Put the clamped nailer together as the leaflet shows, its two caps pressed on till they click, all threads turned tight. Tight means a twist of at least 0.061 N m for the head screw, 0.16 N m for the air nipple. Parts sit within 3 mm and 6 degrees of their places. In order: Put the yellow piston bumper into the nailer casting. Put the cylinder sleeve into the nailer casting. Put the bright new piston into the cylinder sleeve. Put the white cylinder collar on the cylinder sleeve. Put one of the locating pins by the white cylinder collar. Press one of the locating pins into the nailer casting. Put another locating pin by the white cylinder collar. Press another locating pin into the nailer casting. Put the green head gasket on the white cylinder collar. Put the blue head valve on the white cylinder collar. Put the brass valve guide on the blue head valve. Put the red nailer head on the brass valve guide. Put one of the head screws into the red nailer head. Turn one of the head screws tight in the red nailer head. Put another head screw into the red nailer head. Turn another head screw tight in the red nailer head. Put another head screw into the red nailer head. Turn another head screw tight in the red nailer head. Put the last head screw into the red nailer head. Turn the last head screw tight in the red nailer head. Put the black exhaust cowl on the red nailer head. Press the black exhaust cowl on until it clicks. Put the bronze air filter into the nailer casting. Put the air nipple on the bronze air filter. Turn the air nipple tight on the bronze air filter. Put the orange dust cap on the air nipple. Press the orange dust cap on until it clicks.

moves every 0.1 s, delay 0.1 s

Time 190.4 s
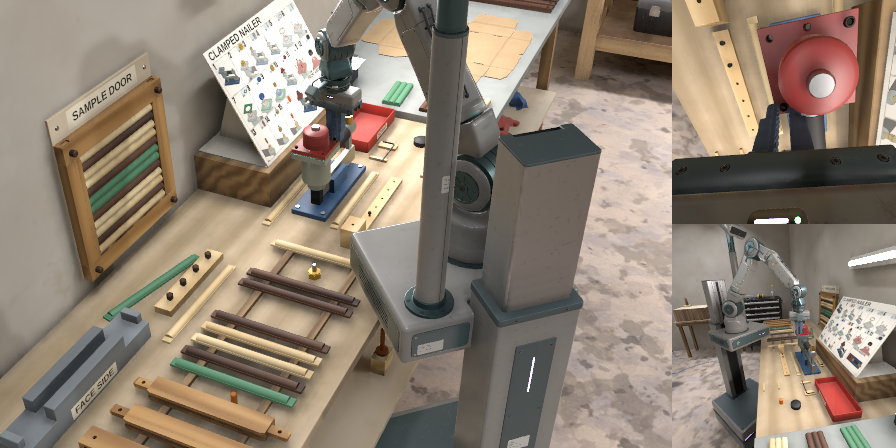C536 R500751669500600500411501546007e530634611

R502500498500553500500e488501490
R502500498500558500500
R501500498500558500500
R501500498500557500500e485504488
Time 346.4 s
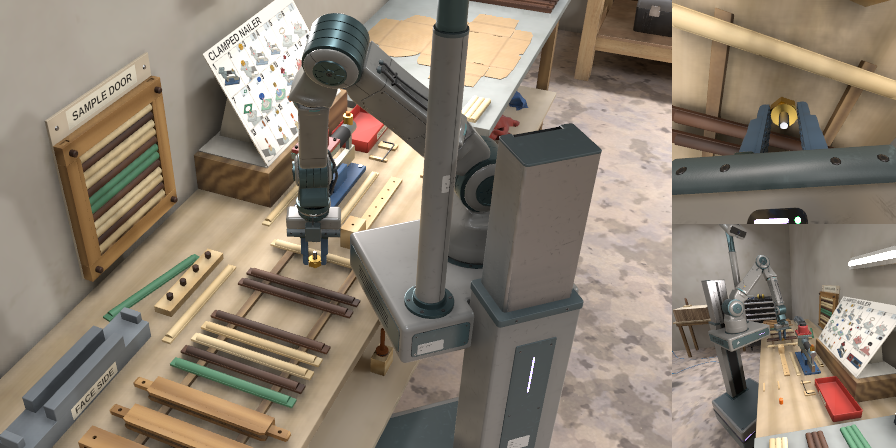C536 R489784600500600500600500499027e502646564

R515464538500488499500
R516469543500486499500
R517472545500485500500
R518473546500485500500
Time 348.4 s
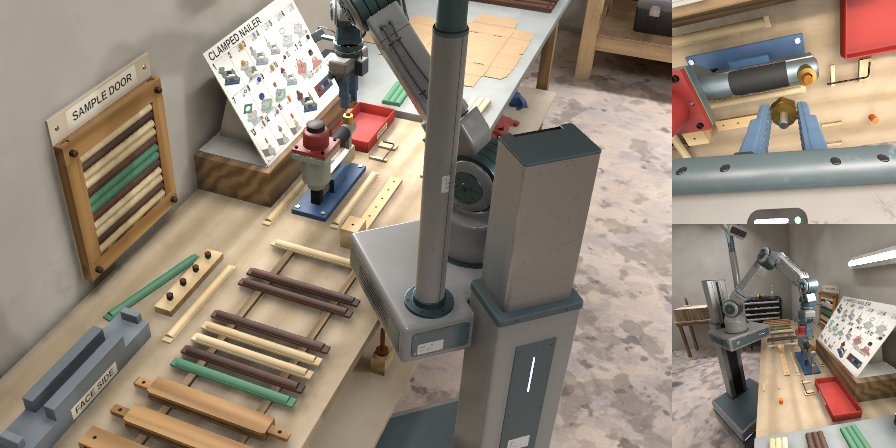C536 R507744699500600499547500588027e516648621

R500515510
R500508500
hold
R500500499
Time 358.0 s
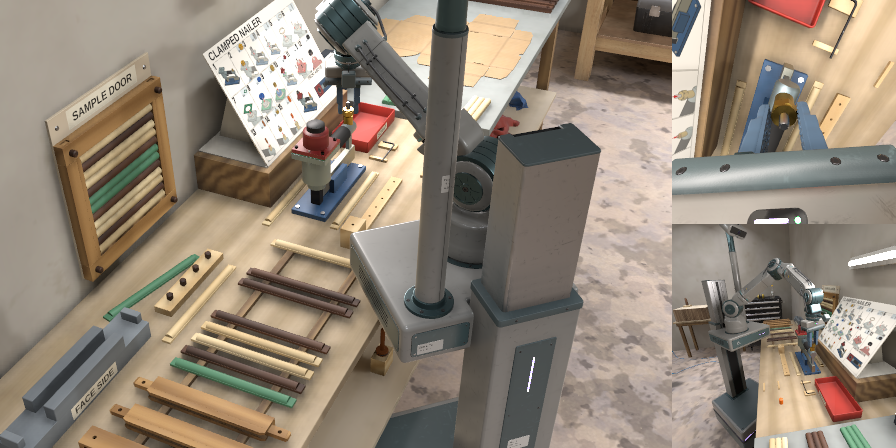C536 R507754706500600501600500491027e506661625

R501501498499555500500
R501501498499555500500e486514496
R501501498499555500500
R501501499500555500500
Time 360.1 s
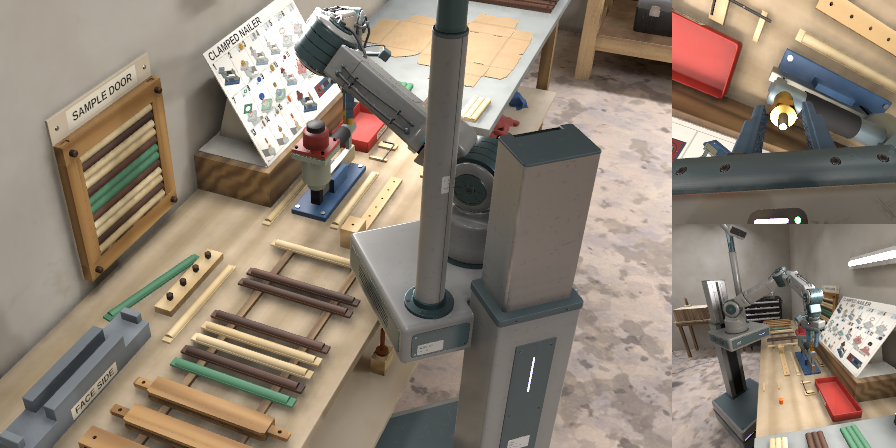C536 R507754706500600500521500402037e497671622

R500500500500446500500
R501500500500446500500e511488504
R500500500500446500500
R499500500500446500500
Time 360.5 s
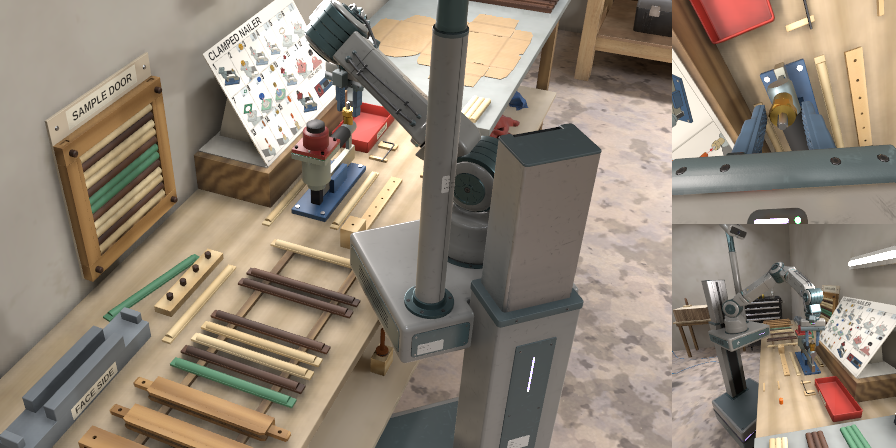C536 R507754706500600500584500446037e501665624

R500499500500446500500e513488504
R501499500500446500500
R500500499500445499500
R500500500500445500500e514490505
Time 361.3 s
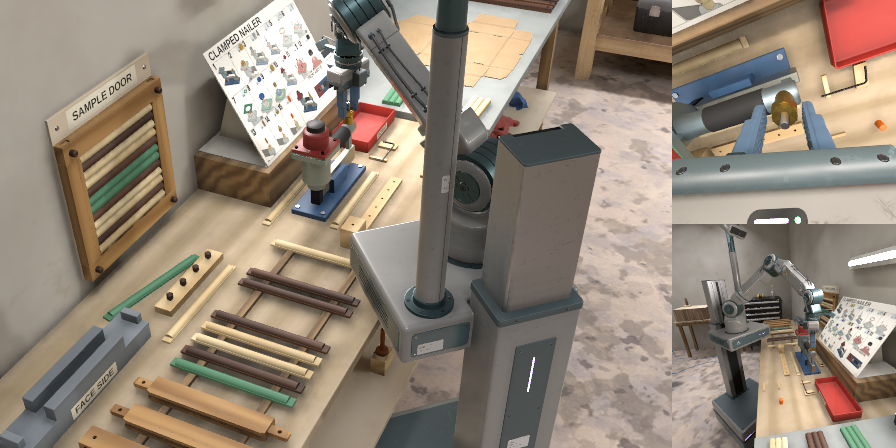C536 R507754706500600500554500584037e513656628

R500500500500446500500
R500501500500446500500
R500500500500450500500
R500499500500468500500
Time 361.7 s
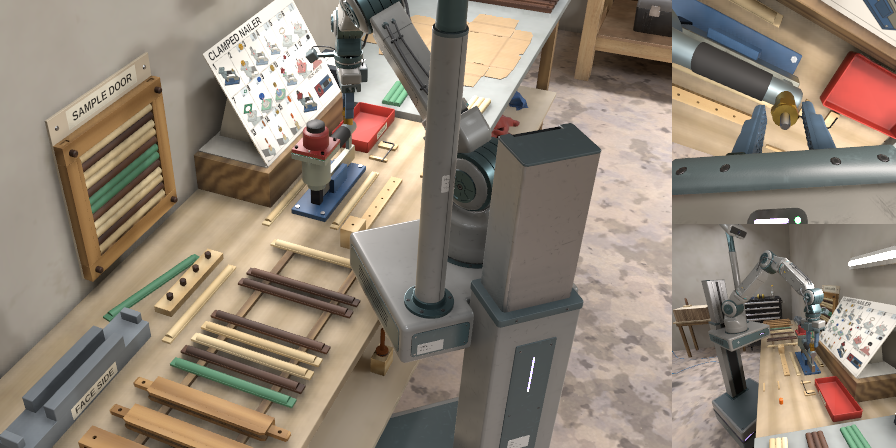C536 R507754706500600500478500598037e520653631

R500499500500487500500
hold
R500500500500501500463
hold
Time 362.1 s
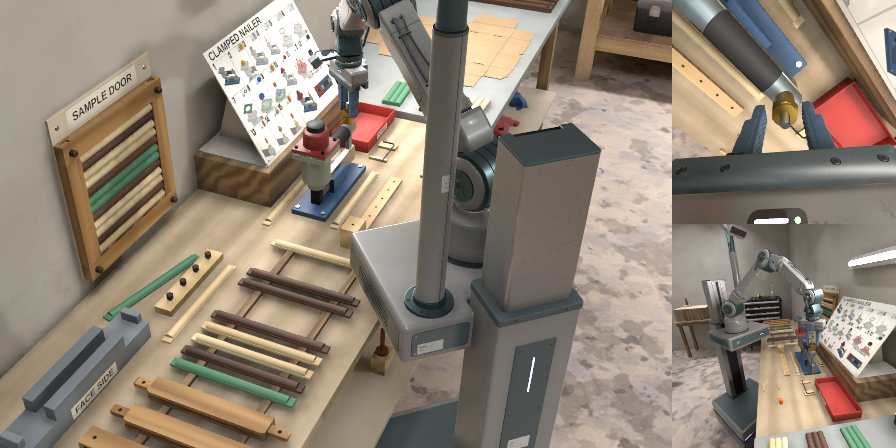C536 R507754706500600500451500587037e523651632

hold
hold
hold
hold
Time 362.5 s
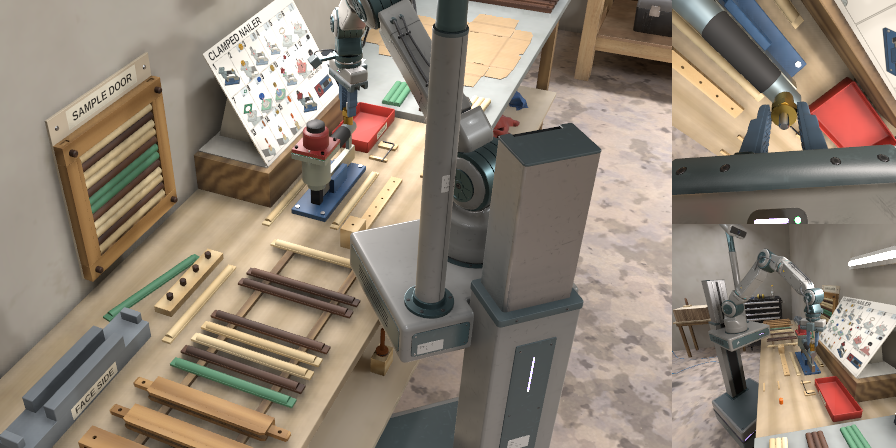C536 R507754706500600500452500588027e522651632

R501500499500503500500
R501500499500521500500e491504496
R501500499500542500500
R501500499500553500500
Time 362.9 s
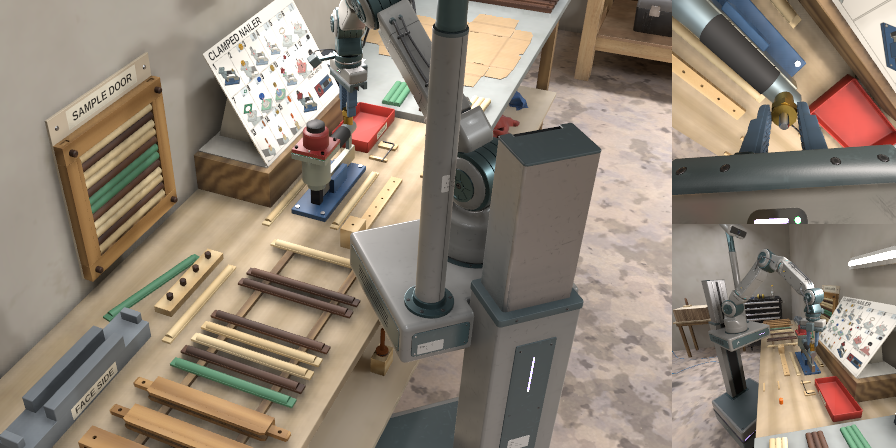C536 R507754706500600500462500593027e521652631

R501500499500555500500e483508494
R501500499500555500500
R501500499500555500500
R501500499500555500500e483510494
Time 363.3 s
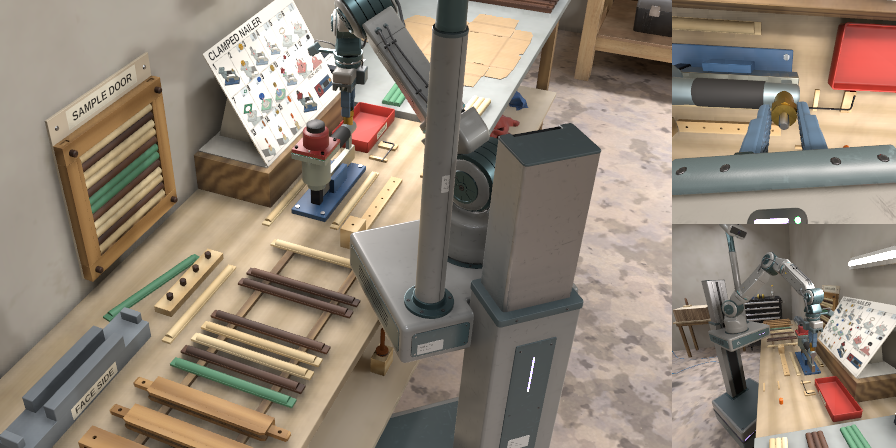C536 R507754706500600500537500593027e515655628

R501500499500555500500
R501500499500555500500
R501500499500555500500e484513495
R501500499500555500500
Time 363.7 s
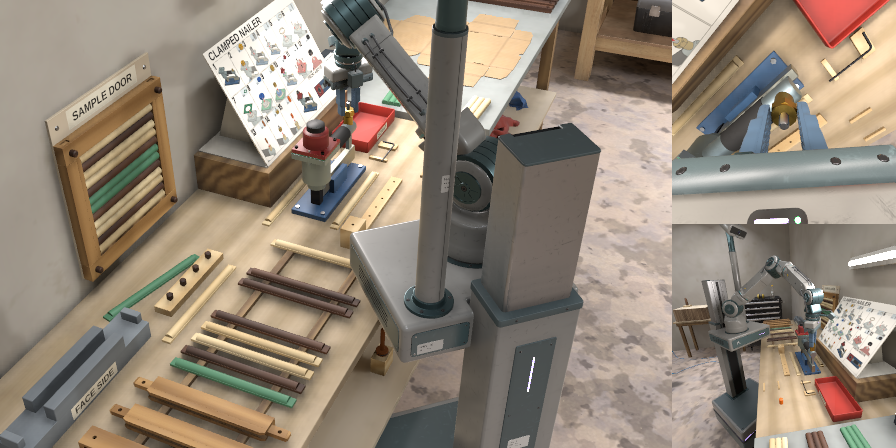C536 R507754706500600500592500540027e508659626

R501500499500555500500
R501500499499555500500e485515496
R501500499500555500500
R501500499500555500500
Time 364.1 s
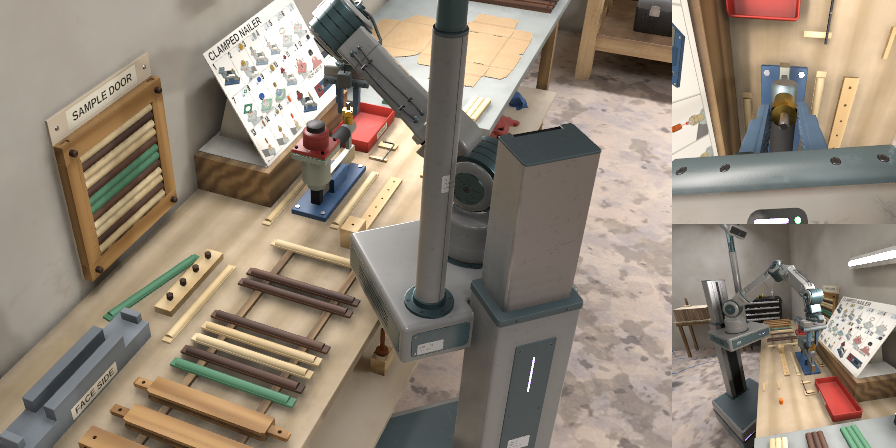C536 R507754706500600500593500463027e502665624

R501500499500555500500
R501500499500555500500e487516497
R501500499500555500500
R501500499500555500500
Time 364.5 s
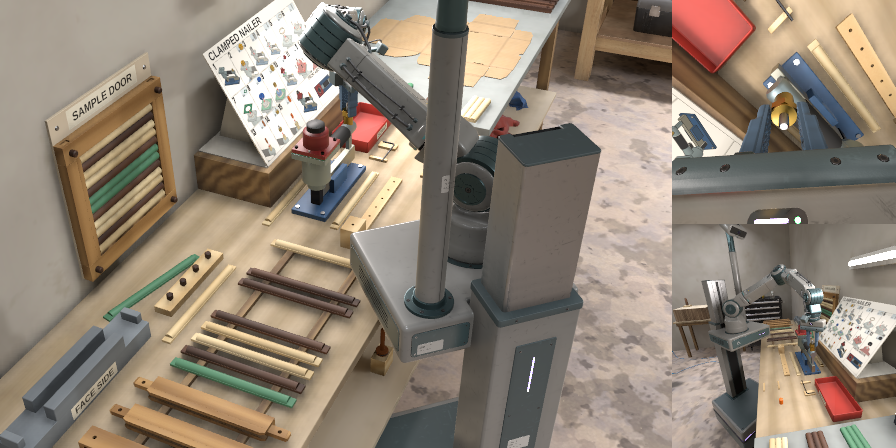C536 R507754706500600500540500408027e497670623

R501500499500551500500e491514498
R501500499500533500500
R501500499500513500500
hold
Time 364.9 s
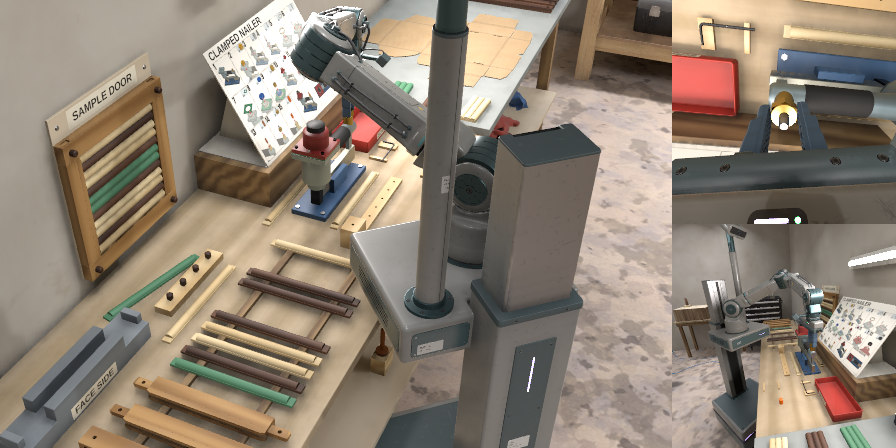C536 R507754706500600500475500403027e494675622

hold
R501500499500500500510
hold
R500500500
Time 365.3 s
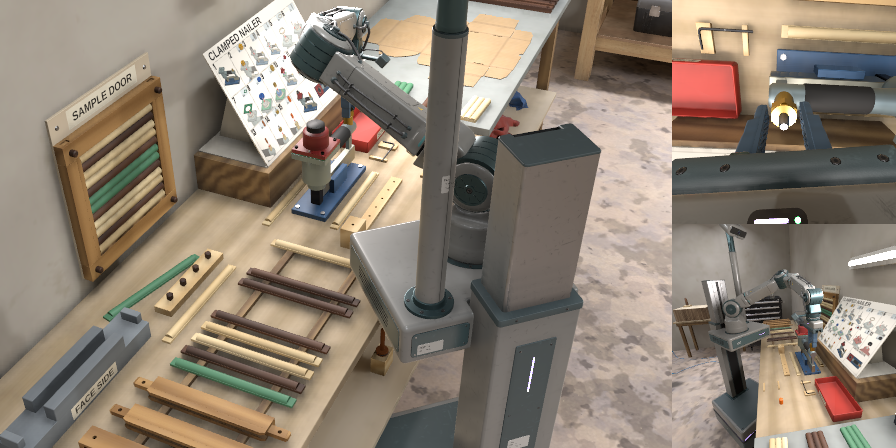C536 R507754706500600500473500404037e494675622

hold
R500500500500489500500
R500500500500468500500
R500499500500452500500e508488502
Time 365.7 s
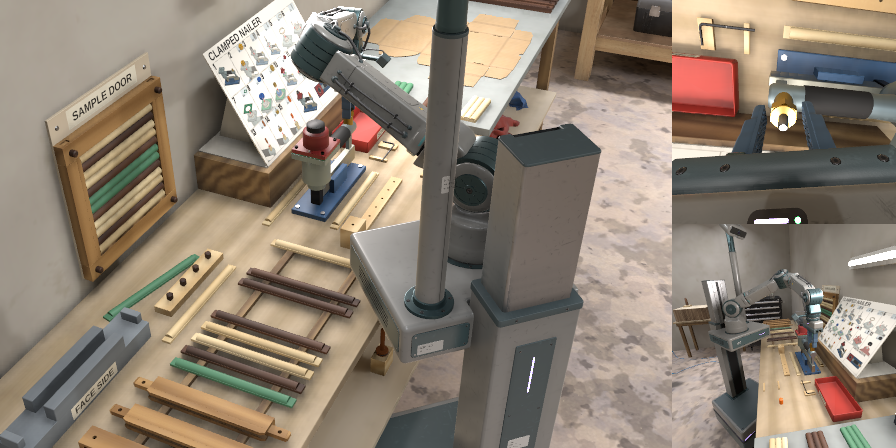C536 R507754706500600500484500401037e494675622

R500499500500446500500
R500500500500446500500
R500500500500446500500e510488503
R501500500500446500500
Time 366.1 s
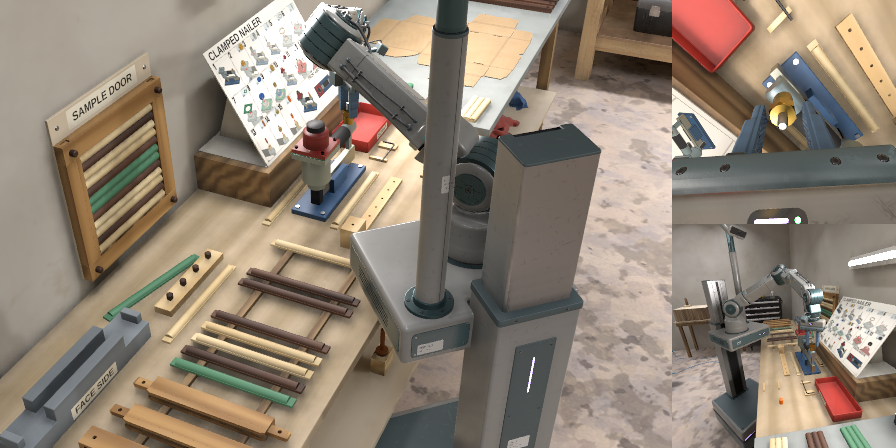C536 R507754706500600500557500418037e498669623

R500500500500446500500
R500499500500446500500e512487504
R500499500500446500500
R499500500500445500500
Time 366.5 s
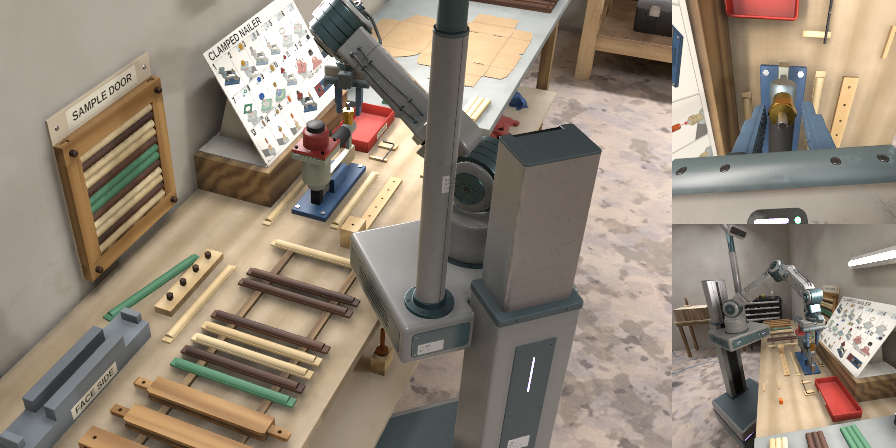C536 R507754706500600500598500482037e503664624

R501500500500445500500e514489505
R501500500500446500500
R500500500500446500500
R500499500500446500500e514490505
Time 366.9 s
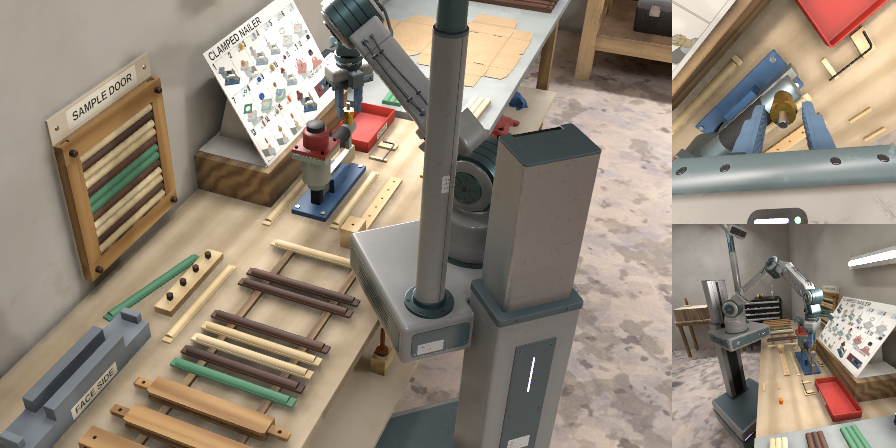C536 R507755706500600500582500557037e509659626

R500500500500446500500
R500500500500446500500
R500500500500446500500
R500499500500446500500e514493504
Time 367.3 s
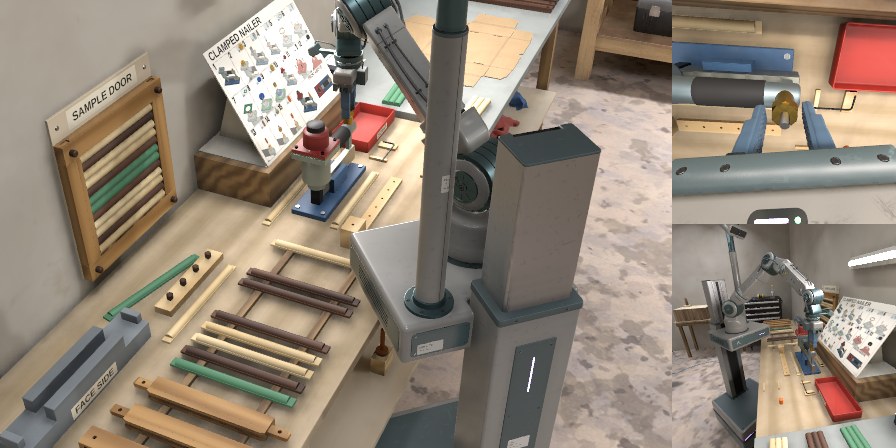C536 R507754706500600500517500598037e515655629

R500500500500446500500
R499500500500458500500
R501499500500479500500
R500500500501494500500
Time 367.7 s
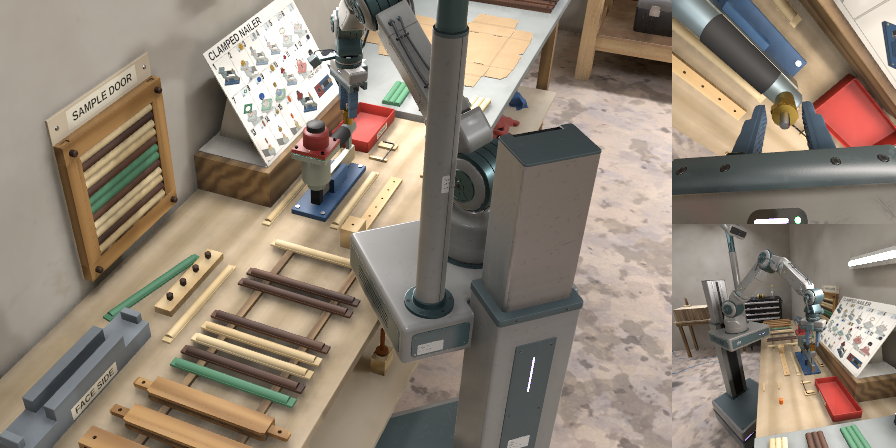C536 R507754706500600500453500588037e521652631

hold
R500500500500500500463
hold
hold
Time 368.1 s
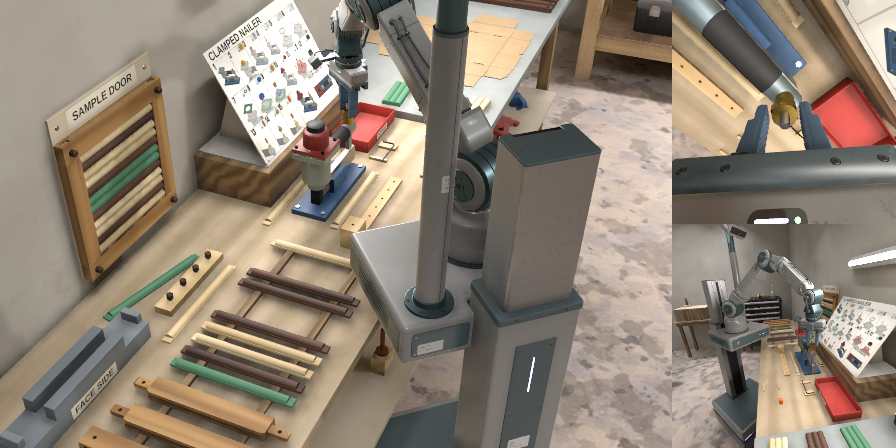C536 R507754706500600500451500587027e522652631

hold
R501500499500512500500
R501500499500533500500e489504496
R501500499500549500500
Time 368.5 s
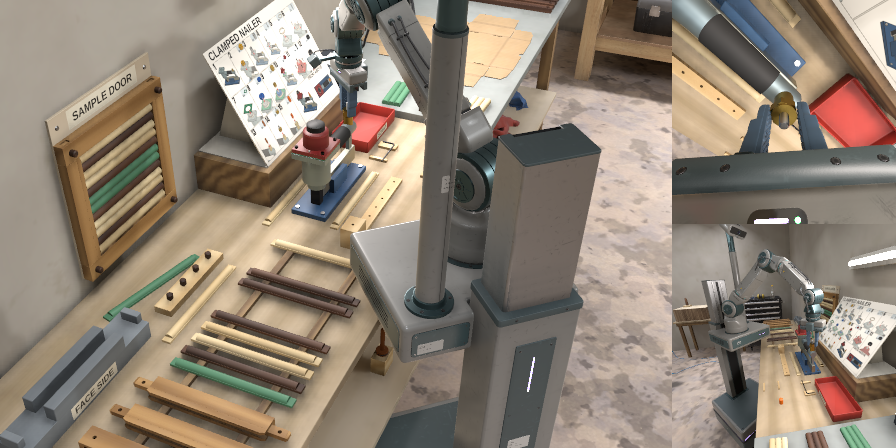C536 R507754706500600500462500593027e521652631

R501500499500554500500
R501500499500555500500e483509494
R501500499500555500500
R501500499500555500500
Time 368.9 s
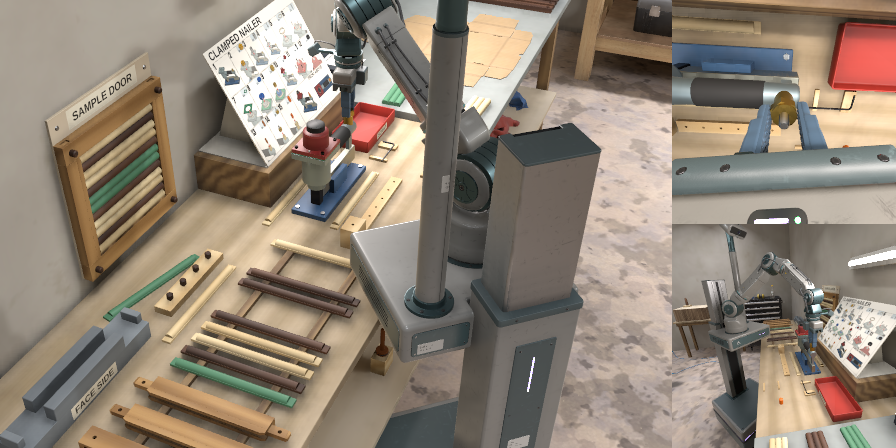C536 R507754706500600500537500593027e515655629

R501500499500555500500e483511494
R501500499500555500500
R501500499500555500500
R501500499500555500500e484513495
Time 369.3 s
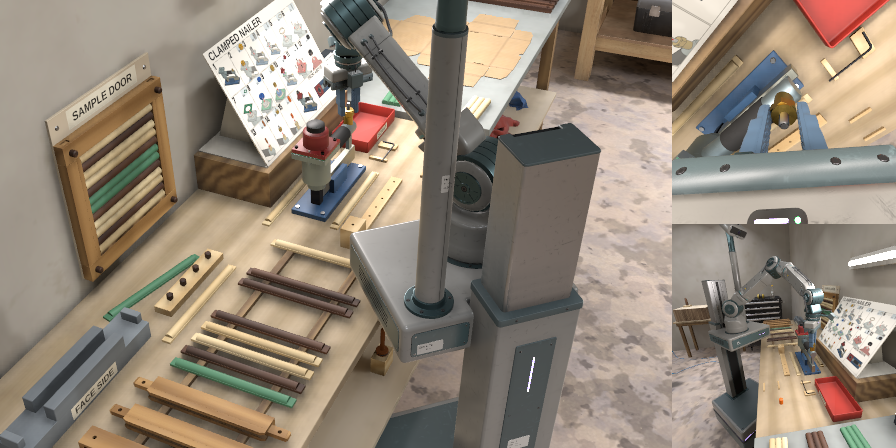C536 R507754706500600500595500531027e507660626

R501500499500555500500
R501500499500555500500
R501500499500555500500e486514496
R501500499500555500500
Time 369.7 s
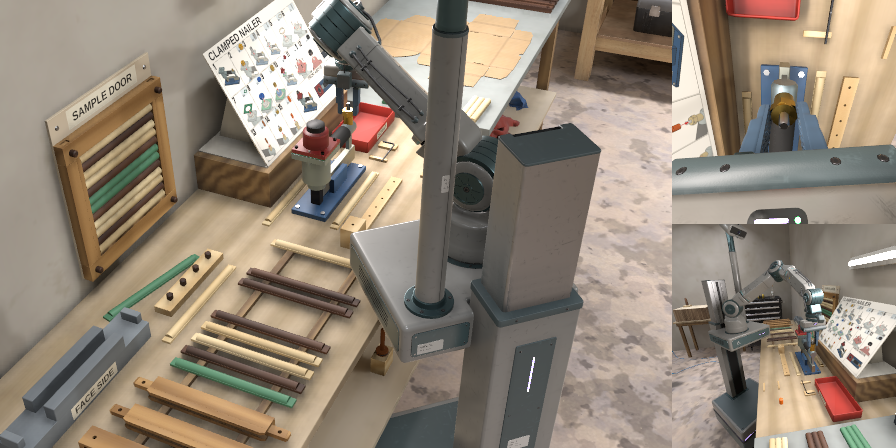C536 R507754706500600500593500464027e503664625

R501500499500555500500
R501500499500555500500e487515496
R501500499500555500500
R501500499500556500500
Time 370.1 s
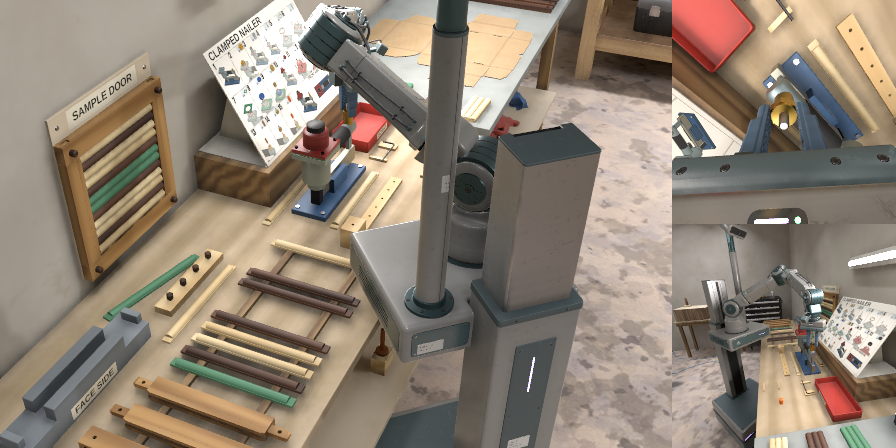C536 R507754706500600500540500408027e498670623

R501500499500555500500e490515497
R501500499500543500500
R501500499500522500500
R501500499500507500500
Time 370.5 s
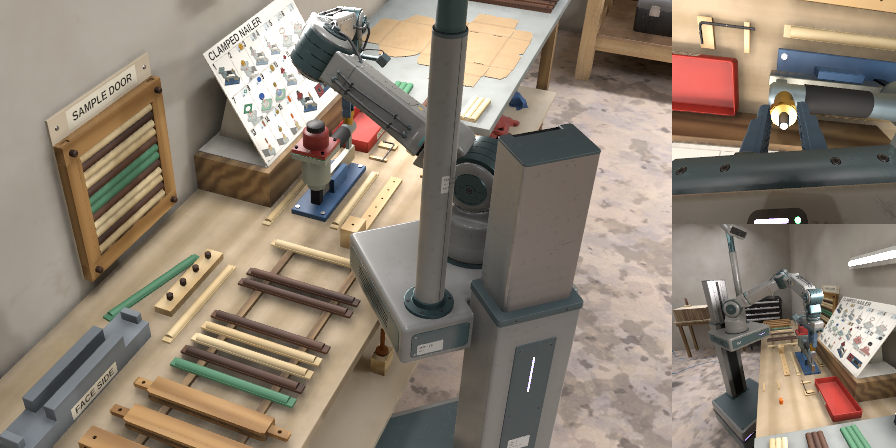C536 R507755706500600500475500403027e494675622

hold
hold
R501500499500500500510
hold
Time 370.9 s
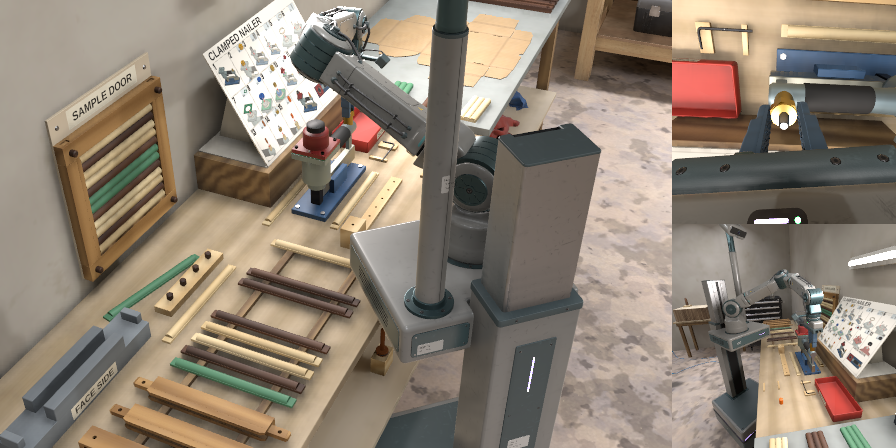C536 R507755706500600500472500404030e494675622

hold
hold
R500500500500489500500
R500500500500468500500e504493501
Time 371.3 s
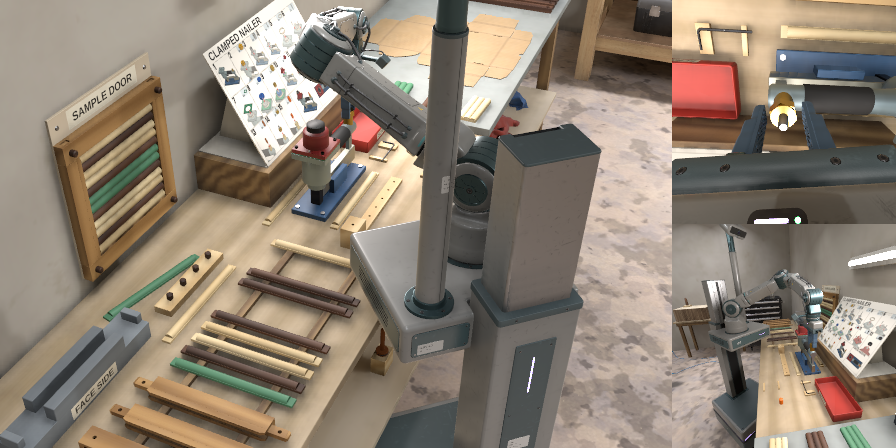C536 R507755706500600500474500404037e494675622

R500500500500452500500
R501500500500446500500
R501500500500446500500e510487503
R500499500500446500500
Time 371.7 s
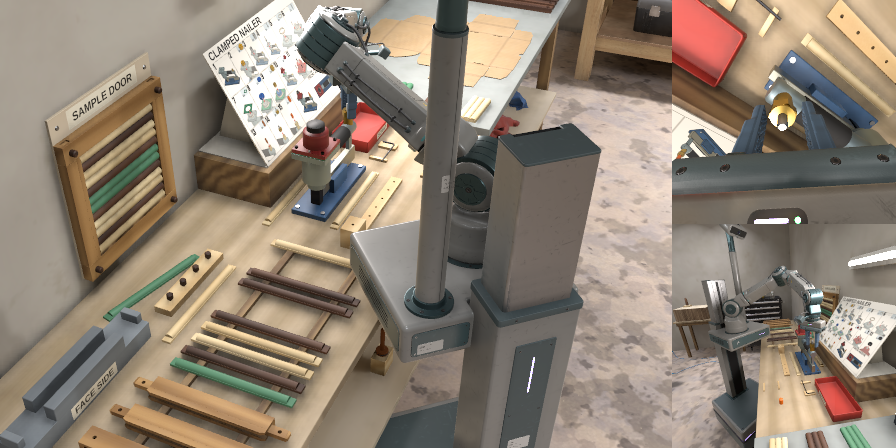C536 R507755706500600500540500408037e497671623

R499500500500446500500
R500499500500445500500e511488503
R501499500500445500500
R500500500500446500500
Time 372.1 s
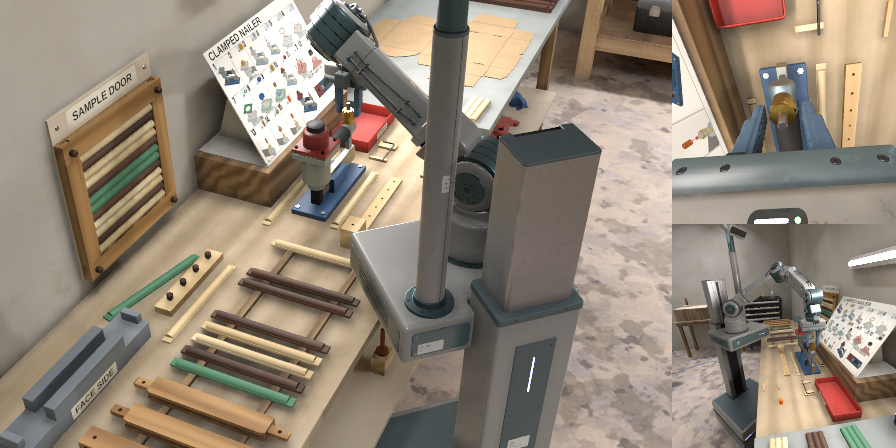C536 R507755706500600500593500464037e501665624

R500500500500446500500
R500500500500446500500e513489504
R500500500500446500500
R500500500500446500500
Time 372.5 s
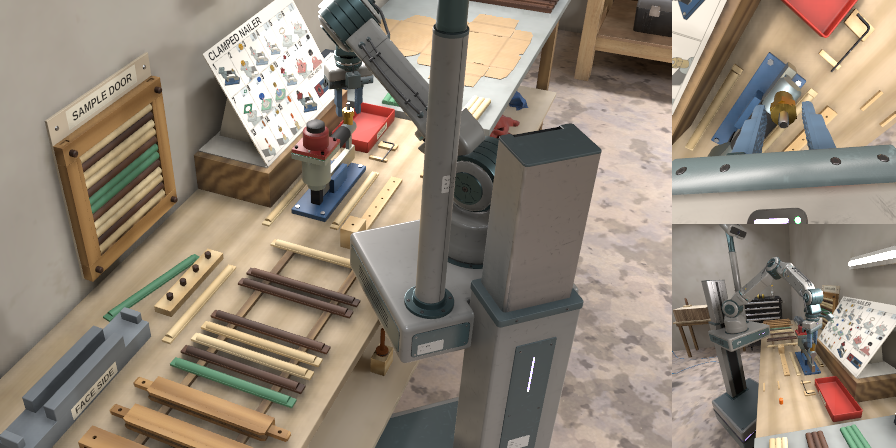C536 R507755706500600500587500549037e509659626

R500499501500446500500e514490505
R500499500500446500500
R500500500500446500500
R501500500500446500500e515492505
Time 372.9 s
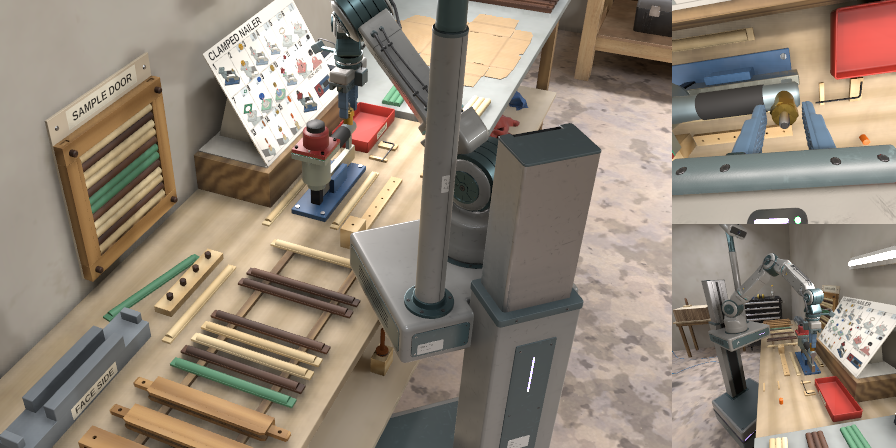C536 R507755706500600500536500593037e513656628

R501500500500446500500
R499500500500446500500
R500499500500458500500
R501499500500478500500
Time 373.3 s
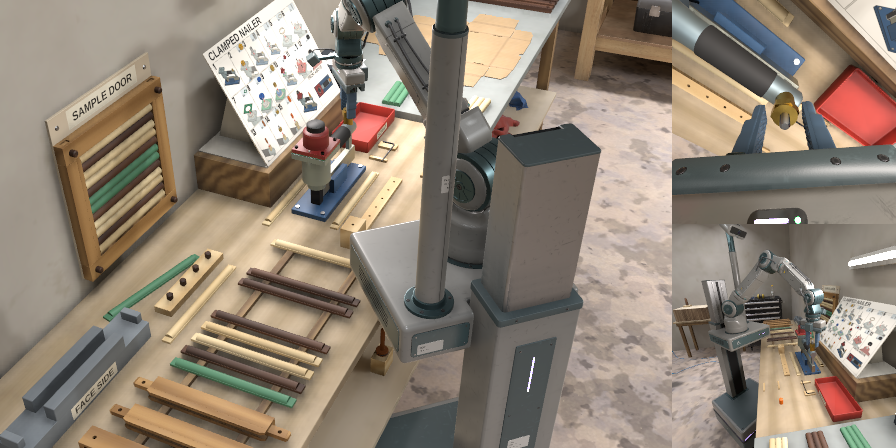C536 R507755706500600500461500592037e520653631

hold
hold
R500500500500501500463
hold
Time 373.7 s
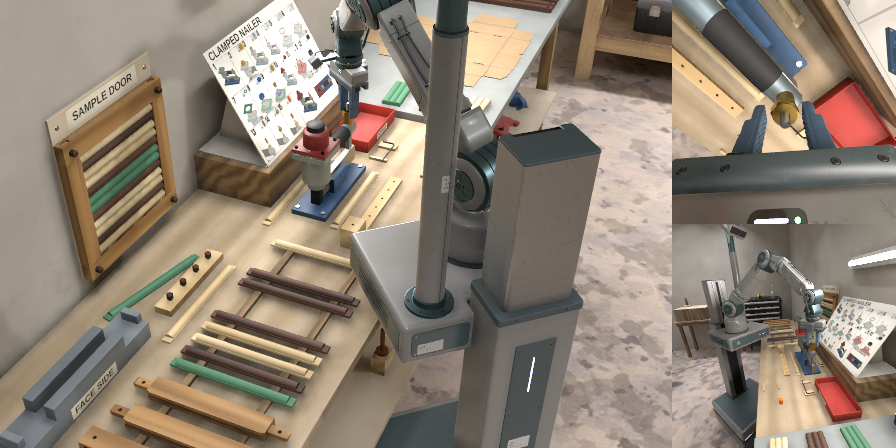C536 R507755706500600500451500587032e522652632

hold
hold
R500500499500512500500e493502497
R500500499500534500500
R500500499500551500500
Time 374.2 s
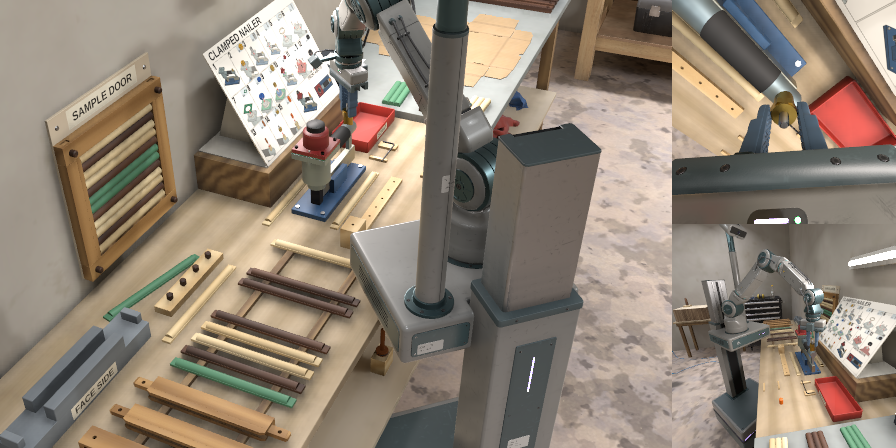C536 R507755706500600500457500590027e521652631

R500500499500556500500e483509493
R500500499500556500500
R500500499500556500500
R500500499500557500500e482510494
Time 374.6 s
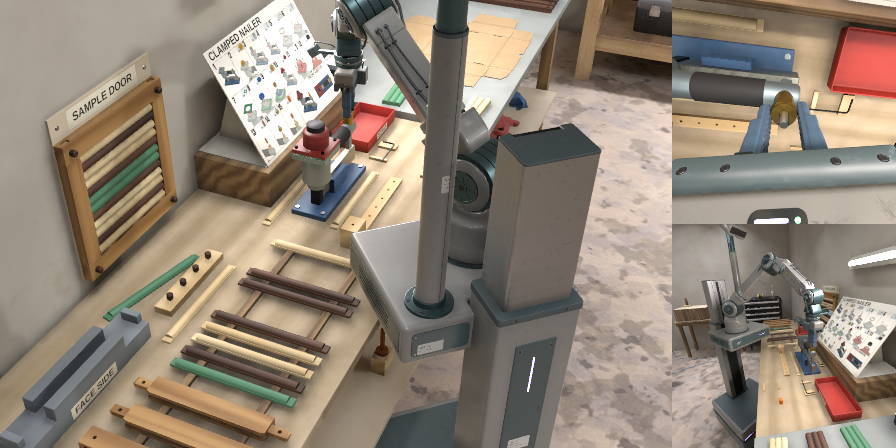C536 R507755706500600500531500595027e515655629

R501500500500557500500
R501500500500557500500
R501500500500556500500e484513494
R501500500500556500500
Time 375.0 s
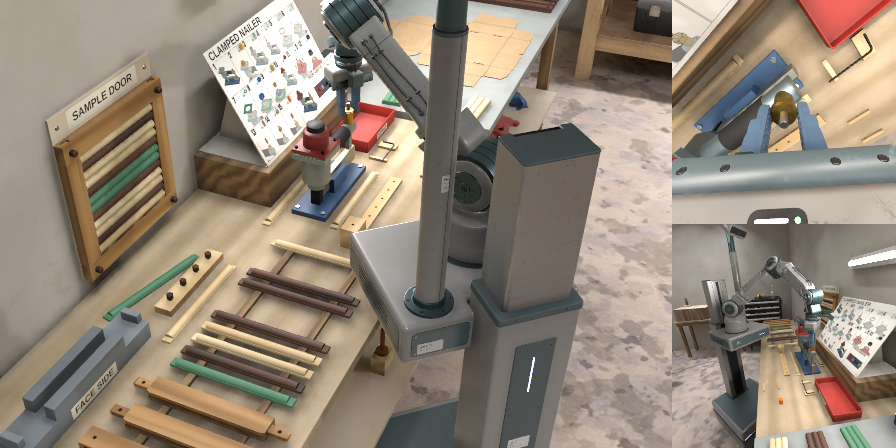C536 R507755706500600500591500542027e508659626

R501500500500557500500
R501500500500557500500e485514496
R501500500500556500500
R501500500500556500500
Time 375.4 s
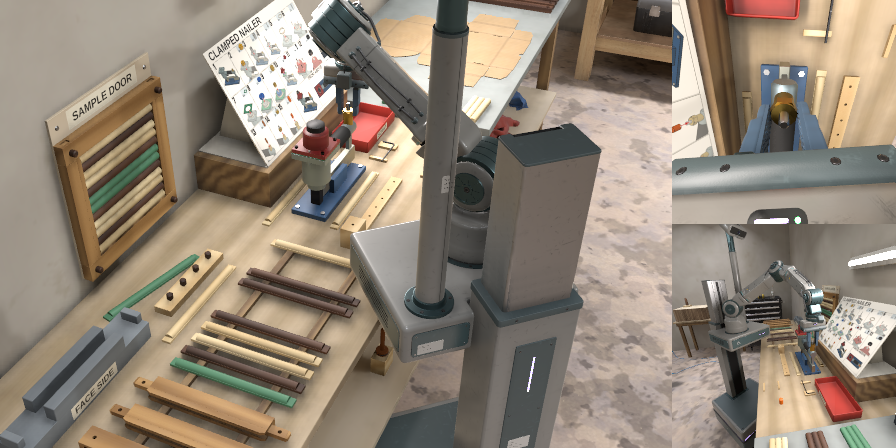C536 R507755706500600500593500462027e502665624

R501500500500557500500e487516496
R501500500500545500500
R501500499500523500500
hold
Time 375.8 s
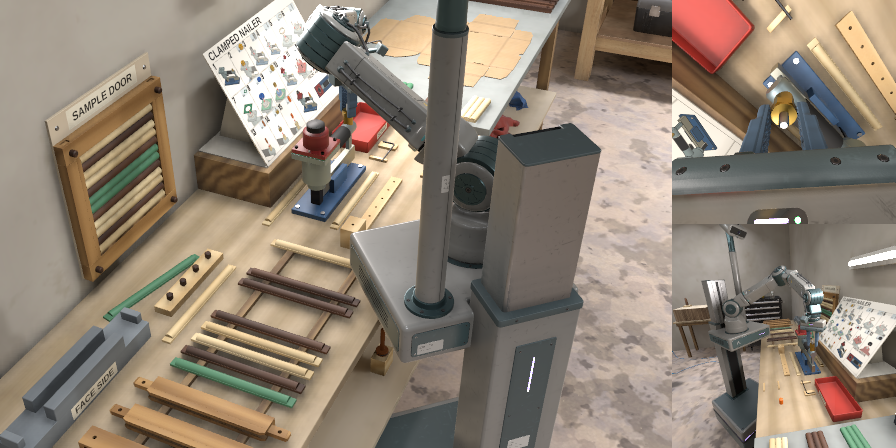C536 R507755706500600500542500409027e497671623

hold
R502500499500503499500
R502500499500505499500
R502500499500504500500
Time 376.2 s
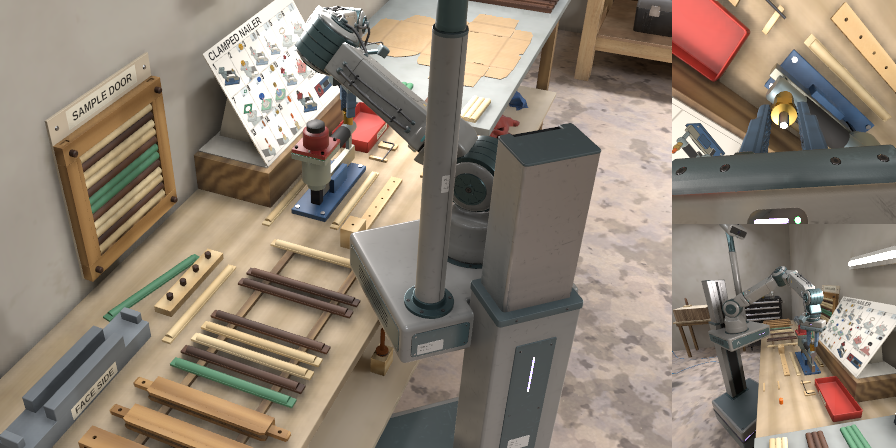C536 R507755706500600500536500407027e496671623

hold
hold
R502500499500503499500
R502500499500505499500
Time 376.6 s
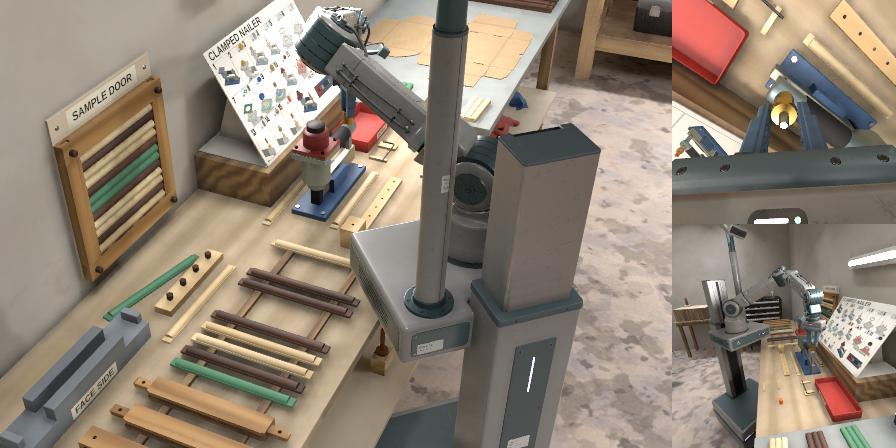C536 R507755706500600500533500406027e496671623

R502500499500504500500
hold
hold
R501500499499502499513
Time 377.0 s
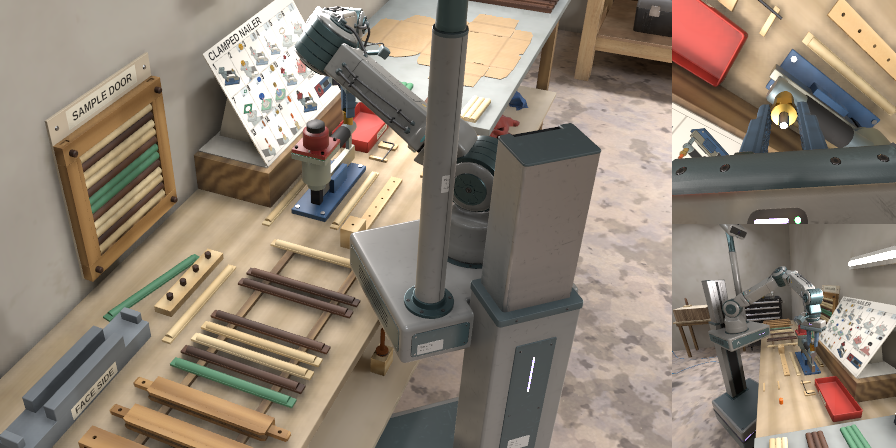C536 R507755706500600501530501405027e496671622

hold
R501500500500501500500
hold
hold
